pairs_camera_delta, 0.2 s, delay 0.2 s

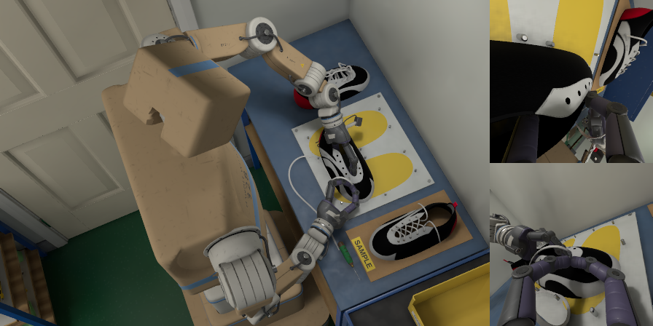R 305 58 1703, 56 -76 33, 72 65 26, 0, tips 0 -8 131, 0 5 132. L 305 21 1743, 35 89 29, 37 15 -92, 20, tips 0 18 146, 0 -18 146. Base. Camera 1660, -12 -41 -90

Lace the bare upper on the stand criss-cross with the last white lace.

R: position x=+0 y=+0 z=+0 rotation rx=+0.2 ry=+0.0 rz=+0.0 thumb thumb_x=+0 thumb_y=+7 thumb_z=-4 index index_x=+0 index_y=-11 index_z=-7 | L: position x=+0 y=+0 z=+0 rotation rx=-0.1 ry=-0.2 rz=+0.1 grip=-16 thumb thumb_x=+0 thumb_y=-10 thumb_z=+0 index index_x=+0 index_y=+8 index_z=+0 | base forward=+0 left=+0 turn_left=+0.0
